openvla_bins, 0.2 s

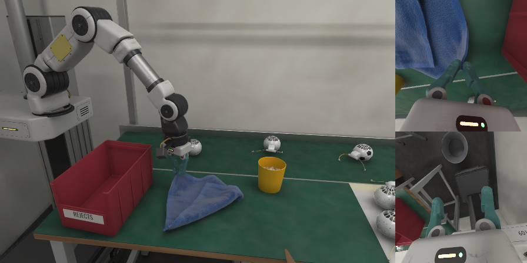R -679 56 645, 0 92 40, -97 -10 22, 72. L -54 114 797, 5 92 38, -78 -20 59, 2. Camera 490, 0 -92 -40

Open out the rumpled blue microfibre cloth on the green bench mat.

128 128 128 128 128 128 255 135 104 109 124 123 117 0
